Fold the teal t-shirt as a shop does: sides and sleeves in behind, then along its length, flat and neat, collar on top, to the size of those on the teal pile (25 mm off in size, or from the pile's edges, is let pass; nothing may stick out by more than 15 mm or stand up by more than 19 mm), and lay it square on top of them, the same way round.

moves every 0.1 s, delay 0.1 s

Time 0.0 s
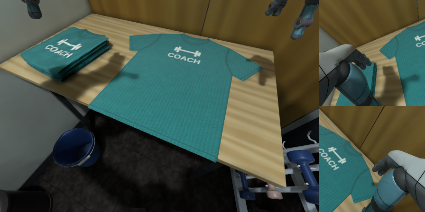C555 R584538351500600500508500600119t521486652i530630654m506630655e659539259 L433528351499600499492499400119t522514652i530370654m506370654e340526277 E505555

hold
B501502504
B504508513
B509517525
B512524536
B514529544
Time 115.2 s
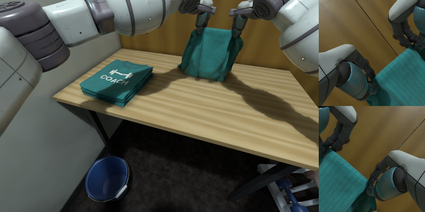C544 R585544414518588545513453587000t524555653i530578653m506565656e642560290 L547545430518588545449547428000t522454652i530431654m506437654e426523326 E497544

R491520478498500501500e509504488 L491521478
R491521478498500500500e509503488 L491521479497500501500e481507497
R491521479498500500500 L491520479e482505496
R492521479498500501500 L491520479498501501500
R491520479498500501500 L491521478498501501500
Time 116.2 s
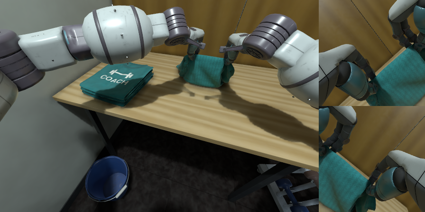C544 R575566391515590540514458590000t524555653i530578653m506565656e650566278 L538568406517590540447542426000t522454652i530431654m506438654e407534322 E497544

R492519480497500500500 L492518481498500501500
R492518480e504501493 L492518481498500501500
R492518481498500501500 L492518480498500501500
R492516481 L492517481498500501500e488505495
R492516481498500501500 L493516482e489504495
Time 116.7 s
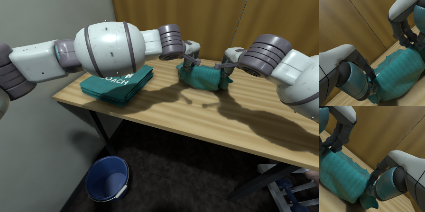C544 R571576380515592537514461591000t524555653i530578653m506565656e652568273 L533577395515592537447539425000t522454652i530431654m506438654e400539319 E497544

R493516482 L493516482498500500500
R493515483498500500500 L492517482497500501500
R492515483498500500500 L492514483
R493514483498500501500 L493513483498500501500
R493513483498500501500 L493513484
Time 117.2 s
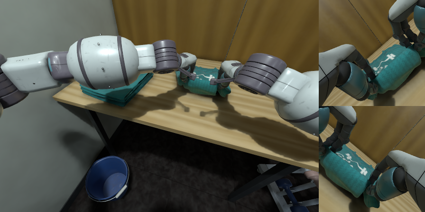C544 R567585370514593535515463592000t524555653i530578653m506565656e654570269 L529586385514593534447536424000t522454652i530431654m506438654e395544316 E497544

R493512484 L494513484498500501500
R493512485498500500500 L494512485e492503496
R494511486 L494511486e492502496
R494510486 L494510486498500501500
R495509487499500501500 L494510486
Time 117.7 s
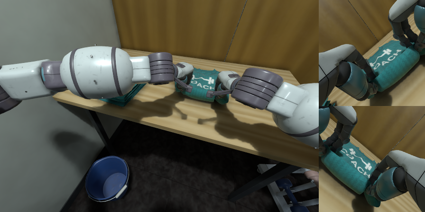C544 R563591362513594533515465593000t524555653i530578653m506565656e654572268 L526592377513594532446534423000t522454652i530431654m506438654e390546314 E497544

R495509487e501500497 L495508487
R495508488499500500500e501500498 L495508488
R496506489 L495507490
R496506490 L496506490
R496505491 L497506491
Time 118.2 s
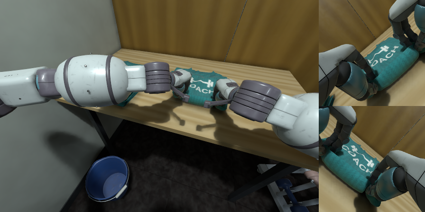C544 R561595356513594532515466593000t524555653i530578653m506565656e654573266 L523596371513594532446533423000t522454652i530431654m506438654e388549312 E497544

R497505492 L497505492
R498503495 L498503495
hold
hold
hold
hold
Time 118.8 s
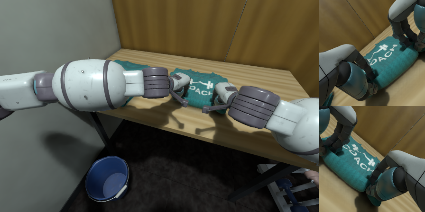C544 R560596353513594532515467593000t524555653i530578653m506565656e654574266 L522598368513594531446533423000t522454652i530431654m506438654e386551311 E497544

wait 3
Rt499513495i500497499m501493496 Lt501487496i499507498m500503498
Rt498495499i500504500m500507498 Lt500501499i500495500m500489500
Rt497476501i500512501m500520499 Lt499518501i500481501m500475501
Rt497470501i500514501m500526500 Lt499523501i500479501m500471501
Rt499474501i500510501m500519500 Lt499520501i500482501m500481500
Rt500487500m500510500 Li500492500
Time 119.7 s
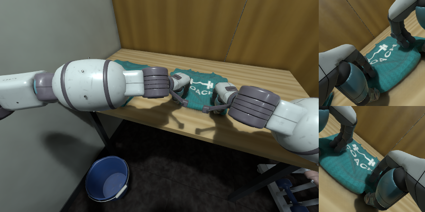C544 R560596353513594532515467593042t521528653i530592654m506590655e654574266 L522598368513594531446533423044t521474653i530410655m505409655e386551311 E497544

Rt500495500 Lt500503500
hold
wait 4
R500499500 L499499500
R500499499 L499498499
R499498499
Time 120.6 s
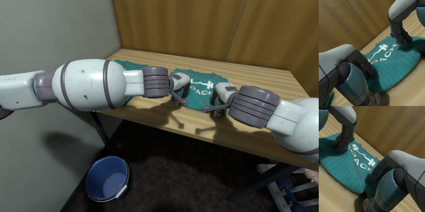C544 R560596353513594532515467593050t521523653i530593654m506593655e654574266 L522597368513594531446533423050t521477653i530407655m505407654e386550311 E497544

R500498499 L500498499
R500498499 L500498499
R500498499 L500498499
R499498499 L500498499
R499497499 L499497499
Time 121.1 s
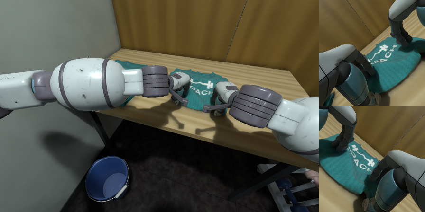C544 R560595352513594532515467593050t521523653i530593654m506593655e654574266 L522596368513594531446533423050t521477653i530407655m505407654e386550311 E497544

R500496499 L499496499
R500495499 L500495499
R500493500 L501493500e500493501
R500491502 L501491501e499492501
R501488503 L501488502e499492501
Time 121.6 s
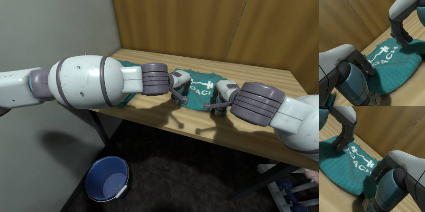C544 R560592352513594532515467593050t521523653i530593654m506593655e654573267 L522593368513594531446533423050t521477653i530407655m505407654e385547311 E497544

R502486504 L501486504e501490502
R503485504499500500500 L500485505500501501500e502487502
R506487504498498501500 L499486506498502502500e499485501
R509486505496497501500 L497485508496503502500e501481501
R513484506494496502500 L495483510494503503500e501477501
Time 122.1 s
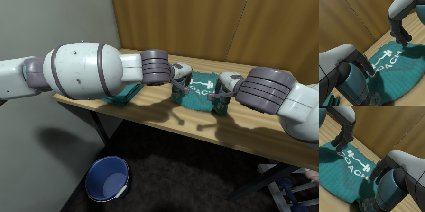C544 R562585354512595530514469594050t521523653i530593654m506593655e655569267 L522586370512595529444531423050t521477653i530407655m505407654e386540312 E497544

R515483507493495502500 L493481512494504505500e502474501
R519482508492495502500 L492480515493505505500e503473501
R521482508492494503500 L491481517493506504500
R523483509493493503500 L489483519494506504500
R525485509494493502500 L487483520495506503500
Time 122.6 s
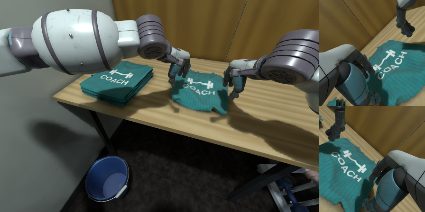C544 R571575358506598517505483598050t521523653i530593654m506593655e661559261 L517576377506598517435516426050t521477653i530407655m505407654e387527312 E497544

R527486509495493501500e510481483 L485484521495506502500
R528487509496493501500 L483485522496506502500
R529488509496493501500 L482487522496506502500
R529491509495493501500 L482490522496506502500
R528492509496493501500 L483491523496505502500e504497502
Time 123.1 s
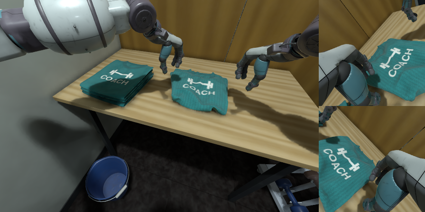C544 R586568362502600508492492599050t521523653i530593654m506593655e665551254 L508569389503600507426507433050t521477653i530407655m505407654e387525312 E497544

R526494508496494501500 L483493522496505501500e505499503
R525495506496495501500 L484495520497505501500e505500503
R522496505497496501500 L486497517498504501500
R518498504498497501500 L488497514498503502500
R512500503499498500500 L491499509
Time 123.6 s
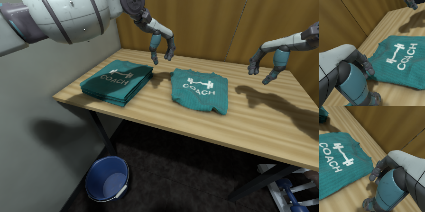C544 R599565365500600501482499598050t521523653i530593654m506593655e666548250 L499565399501600501420501440050t521477653i530407655m505407654e390525313 E497544

hold
R501500500 L499501501500500500500
R500500500500500500500 L500500500
hold
R499501503t500504500i500497500m500496500 L502500502500499500500t500496500i500504500m500504500
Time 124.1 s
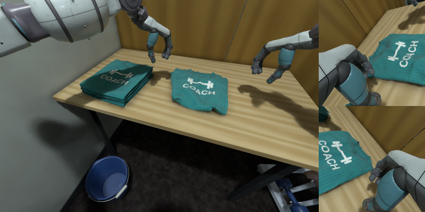C544 R601565366500600501480499598050t521523653i530593654m506593655e667548250 L498565400500600500420500440050t521477653i530407655m505407654e390525314 E497544

R497501507500501500500i500499500m500498499 L505501506500498500500t500494500i500505500m500505500
R496503512500503500500t500510499i500495500m500497499 L508503511500497500500i500505500m500505500
R495504516500504500500t500501500i500498500m500499500 L510504514500496500500i500502500m500501500
R494505519500504500500t500504499i500497500m500498500 L512504516500495500500t501492499i500505499m500502499
R493505521500505500500t500497500i500501500m500499500 L513504518500494500500t500501500i500501500m501500500
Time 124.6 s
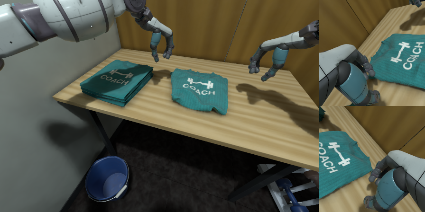C544 R599566372500600500484500599039t521529653i530589654m506590654e663553258 L501566405500600500423500436038t521471653i530412655m505412654e396525317 E497544

R493507522500506499500i500501500e489509523 L514506519500494500500t500496499i500504499m500503499
R493508523500506499500m500501500 L515508520501494500500t500503500i500499500m500500501
R493509524500506500500 L516509521501493500500e522497508
R493511525500506500500 L516511521501492500500i500498501
R494512525501506500500 L517511521501492500500
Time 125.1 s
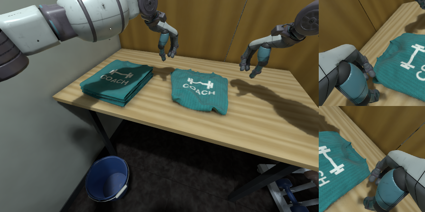C544 R596571384499600499495501600042t521527653i530589654m506590654e656558271 L509570416500600499431500427036t521470653i530414654m506413655e409524322 E497544

R495512525501507499500 L516513521501493500500
R495513525500507499500 L515513521500493500500
R495513525500507500500 L515513520500492500500
R496513523501507500500 L515513519501492500500
R498514521501507499500 L514513518501492500500
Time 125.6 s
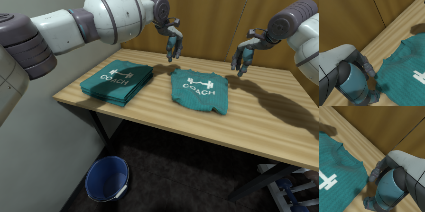C544 R593577398499600499508501600042t521527653i530589654m506590654e648564282 L518577427500600499443499418037t521471653i530413655m506413655e423527326 E497544

R498514520501507499500e489504513 L512514517501492501500e524501504
R498514519501507500500 L511515516501492501500
R498514516501506500500 L510515514501492500500
R499514514500505499500 L508515511501493500500
R499512512500505499500 L507513510501494500500
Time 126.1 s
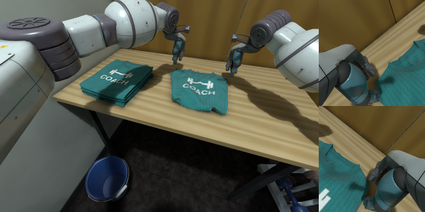C544 R592585408499600499521501598042t521527653i530589654m506590654e642567289 L524585436500600499455499411037t521471653i530413655m506413655e436530328 E497544

R499510510501504500500 L506510508501496500500
R500507506501503500500 L504507505501497500500
R501503502
hold
hold
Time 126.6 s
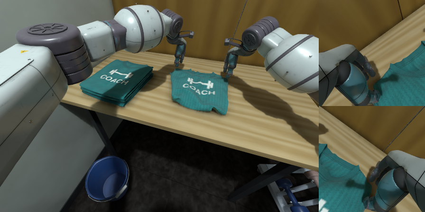C544 R592589412500600500526500596042t521527653i530589654m506590654e640568290 L526589439500600500461500408037t521471653i530413655m506413655e439531328 E497544

hold
R500503501 L500503501
R500506501 L501506502
R500508501 L501510502
R500510501 L501511502
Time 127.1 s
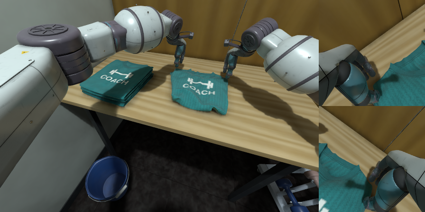C544 R592591412500600500526500597042t521527653i530589654m506590654e640569290 L526590439500600500461500408037t521471653i530413655m506413655e440533328 E497544

R499511501 L502513502
R499511501501500500500 L502513502
R500511501 L501513502e505504501
R500511501 L501511503
R500508501 L501509502
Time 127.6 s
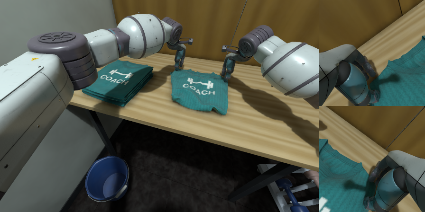C544 R592597413500600500526500596042t521527653i530589654m506590654e639572289 L527597441500600500461500408037t521471653i530413655m506413655e443536328 E497544

R500506501 L501508501
R500503501 L500504501
hold
hold
hold
R500501500 L500501500
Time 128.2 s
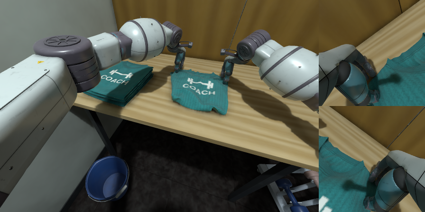C544 R592599413500600501526500596042t521527653i530589654m506590654e639572289 L527600441500600500461500408037t521471653i530413655m506413655e443537329 E497544

R500502500 L500502500
R500503500 L500503500
R500503500 L500503500
R500503500 L500503500
R500503500 L500503501
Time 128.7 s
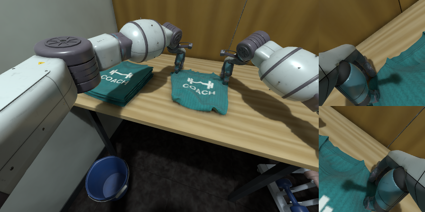C544 R592600413500600501526500596042t521527653i530589654m506590654e639573289 L527601441500600500461500408037t521471653i530413655m506413655e443538329 E497544

L500503501
L500503500t500500501
R500502500t500499501 L500503500
L500503500
R500503500 L500503500
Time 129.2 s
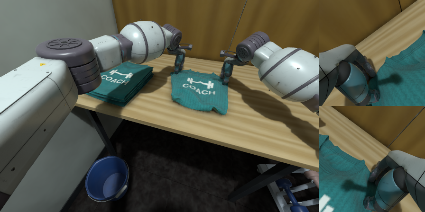C544 R592601413500600500526500596042t522527654i530589654m506590654e639573289 L527603441500600500461500408037t522471654i530413655m506413655e444539329 E497544

Rt499499500 L500503500
hold
L500503501
R501503501m500499500 Lt499501500
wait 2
R500503500t499499500m500500501
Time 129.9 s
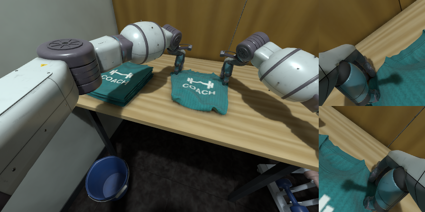C544 R592601413500600500526500596042t521527653i530589654m506589655e639573289 L527603441500600500461500408037t522471653i530413655m506413655e444539329 E497544

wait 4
Rt499498500
hold
Rm500501500 Lt499501500
L500503500
Rm500501499 Lt499502500
Lt499502500
Lt499502500
hold
hold
Rt499499500m500500501 L500503501t499502500
R500503501499500500500 L500504501498500500500
R501504501498500500500
Lt500501500
R500503500
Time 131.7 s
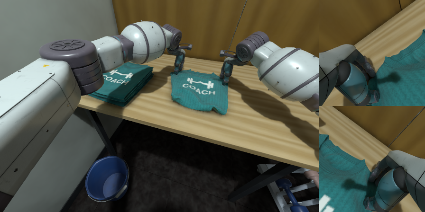C544 R592601414500600499526501596042t521526653i530589654m506589654e639573290 L527603441500600498461498408038t521471653i530413655m506413655e445540329 E497544

hold
Rt500499500
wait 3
Rt500502500i500498500m500497500 Lt500498501i500504500m500504500
Rt500504500i500496500m500495500 L500504500t500496501i500506500m500506500
Rt500504500i500496500m500495500 Lt500496500i500506499m500506499
R501504501t500504500i500496500m500495500 L501505501t500494500i500506500m500506500
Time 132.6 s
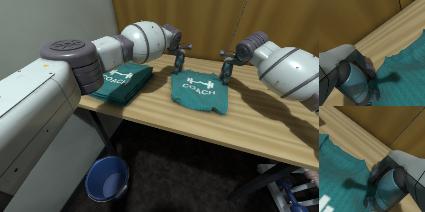C544 R592601414500600499526501596037t521528653i530587654m506586654e639573290 L527603441500600498461498408031t521469654i530418655m506417655e445540329 E497544

R501504501t500504500i500496500m500495500 Lt500494500i500505500m500506500
Rt500504500i500496500m500495500 L501504501t500494500i500504500m500505500
Rt500505500i500496500m500495500 Lt500493500i500506500m500506500
Rt500505500i500495500m500495500 L500505501t500492499i500505500m500506500
Rt500506500i500495500m500496500 Lt500492499i500506500m500506500
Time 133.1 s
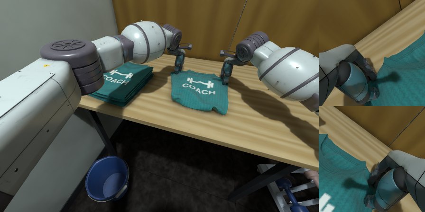C544 R592601413500600499526501596027t521532653i530581655m506578654e639573290 L527603441500600498461498408018t521464654i530426655m506426655e445540329 E497544

Rt500506500i500495500m500495500 Lt500497499i500506500m500506500
Rt500507499i500495500m500495500 Li500506500m500506500
Rt500507499i500495500m500495500 Li500507499m500506499
Rt500507500i500494500m500495500 Li500507499m500506499
Rt500506500i500494500m500495500 Li500507499m500505500
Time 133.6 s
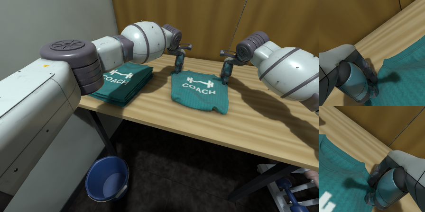C544 R592601414500600499526501596015t521537653i530574655m506571654e639573290 L527603441500600498461498408006t521462653i530434655m506436654e445540329 E497544

Rt500501500i500493500m500495500 Lt501491498i500504498m500501499
Rt500500499i500493499m500494500 Lt502484496i499508496m501503498
Ri500492499m500494500 Lt502478494i499512495m501505497
Ri500493499m500494499 L501505501
Rt501510498i500495498m500498498
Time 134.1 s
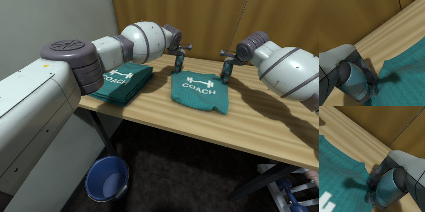C544 R592601414500600499526501596008t521536654i530565655m506564655e639573290 L527603441500600498461499408000t521459653i530441654m506439654e445540329 E497544

Rt501518496i499492496m501497497 Lm500505498
Rt502523494i499490495m501495497
L500504501
Lt503479494
Ri500489496 L500505501
Rt501519494m500495498 Li499510496m500505498
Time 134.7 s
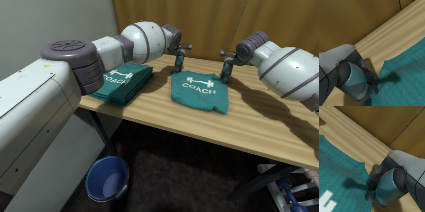C544 R592601414500600499526501596001t522541653i530563655m506563654e639573290 L527603441500600498461499408000t521459653i529440654m506440654e445540329 E497544

hold
Rt501519494i499488495
hold
hold
Lt503479494
hold
Rm500495498
Lm501505497
hold
Rt501520494
hold
hold
Rm501494497
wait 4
R500501501 L500502500
R500498500501500500500 L500499500
R500494500 L500495499501500500500
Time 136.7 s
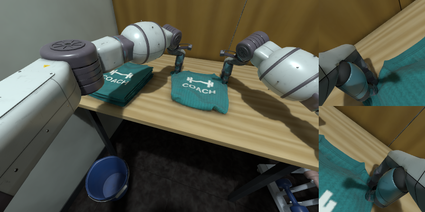C544 R592600413500600499526501596001t522542653i530563655m506562654e639573290 L527603441500600498461498408000t520458653i529440654m506440654e445539329 E497544

R500490499502500499500 L500490498502500500500i500512495
R499486498 L499486498502501500500
R499485498502500499500 L498485498502500499500
R499485499502500499500 L499485497502500499500
R500486499 L500486497
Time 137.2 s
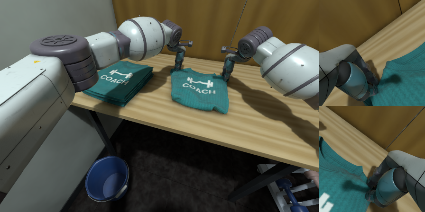C544 R591594413501600502526498596000t522542653i530563655m506562654e640571289 L527597440500600502461502408000t520458654i530441654m506441654e440536328 E497544

R500487498501500500500 L500487498501500500500
R500489498502500500500 L499488498502500499500
R499491499 L500489498
R499492499501500499500 L500492499e497493499
R500496500 L500496499
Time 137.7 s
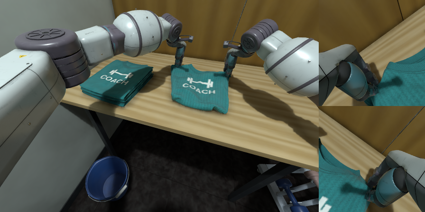C544 R591588412502600505526495596000t522542653i530563655m506562654e640570289 L527590439501600504460505408000t520458654i530441653m506441654e437532328 E497544

hold
hold
hold
hold
hold
R500496498501500500500 L500496498501500500500
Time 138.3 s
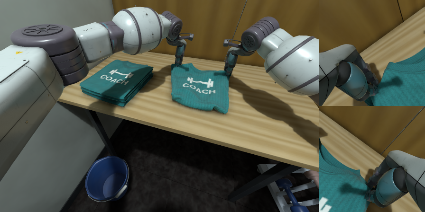C544 R591587412502600505526495596000t522542653i530563655m506562654e640569289 L526589439501600504460504408000t520458654i530441653m506441654e437532328 E497544

R499491496 L499491495502500500500
R499487493502500500500e505493497 L498487493503500499500
R498485492502500499500 L497485492
R498483492503500499500 L497483491502500499500
R498482491503500499500 L497482490503500499500
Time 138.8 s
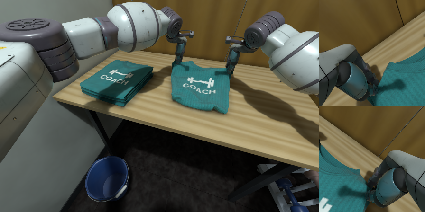C544 R590580409503600509526490596000t522542653i530563655m506562654e643567287 L526582435503600509461509409000t520458654i530441653m506441654e430528327 E497544

R498480490503500499500 L497480488503500499500e481486495
R497478489503500499500 L497478487503500499500e481484494
R497476488503500499500 L496476486504500499500
R497475488504500499500 L496476486504500499500
R497474487504500499500 L496475486504500498500
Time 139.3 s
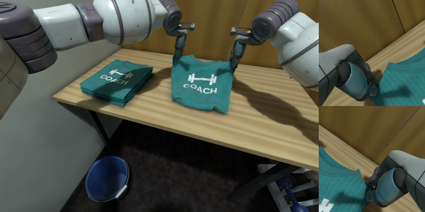C544 R589569403505599515526484595000t522542653i530563655m506562654e645564286 L524571430504599516461516409000t520458654i530442653m506441654e422522325 E497544

R497474487504500499500 L495475486504500498500
R497474487504500499500e506489496 L495473485504500499500e483485492
R496474486504500498500 L496473484504500499500e483484492
R497473485504500498500 L496473483504501498500e484486493
R497473486504500499500 L495474484504501498500e483488492
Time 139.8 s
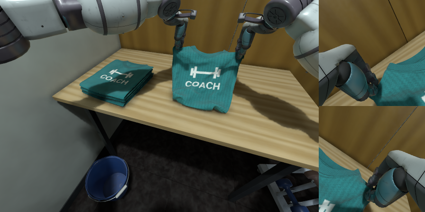C544 R587553395508597524525475593000t522542653i530563655m506562654e648558283 L522555421508597525461526411000t520458654i530442653m506441654e410513320 E497544

R496473486504500499500 L495474485504500499500
R496475486504500499500 L496475484504500499500
R497476486504500498500 L496476484504500499500
R497476487504500498500 L496476485504500499500
R496477488504500499500 L496477486503500499500e489487492
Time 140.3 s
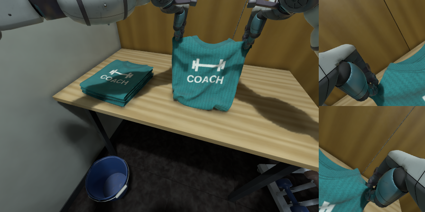C544 R586540388511594532524466591000t522542653i530563655m506562654e650555282 L519542413510594533462534414000t520458653i530442653m506441654e402509316 E497544

R497478488503500499500 L496478487503500498500
R497479488503500499500 L497480488503500499500
R497482490503500499500i499487495 L496482488503500499500
R497484491503500499500 L497484490503500499500
R497485492502500499500 L498486491502500499500
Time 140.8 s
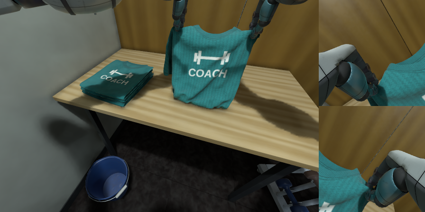C544 R584529382512592538524460589000t522542653i530563655m506562654e651552282 L518531407512591539463540416000t520458653i530442653m506441654e397504313 E497544

R498487493502500499500 L498488492502500500500e495492495
R499490494 L498490494
L499494496
hold
L500501501
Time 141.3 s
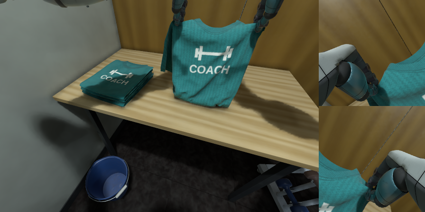C544 R583525380513591540523458588000t522542653i530563655m506562654e650550282 L517527404513591540463542417000t520458653i530442653m506441654e395502311 E497544

hold
hold
R500499499501500500500
hold
hold
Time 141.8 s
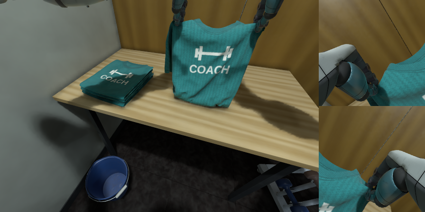C544 R583524380513591540523458587000t522542653i530563655m506562654e651551282 L517527404513591540463542417000t520458653i530442653m506441654e395502311 E497544

L500500500501500499500
hold
L500500500500500500500
hold
R500500500
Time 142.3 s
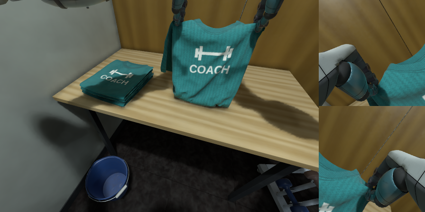C544 R583525380513591540523458588000t522542653i530563655m506562654e651551282 L517527404513590541463543417000t520458653i530442653m506441654e395502311 E497544

hold
hold
hold
hold
hold
